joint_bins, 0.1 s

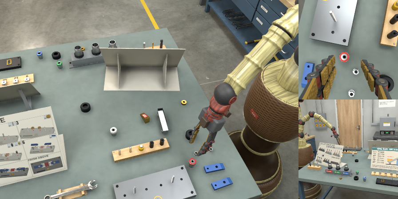R joints -11 15 32 87 5 29 0, 683 146 131, 29 10 -95, 14 -99 -6, 56. Torso joints 261. Base. Camera 1144 611 1146, -28 -58 -76, -92 39 4

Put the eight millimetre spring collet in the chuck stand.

126 132 129 125 126 125 126 108 128 128 128 128
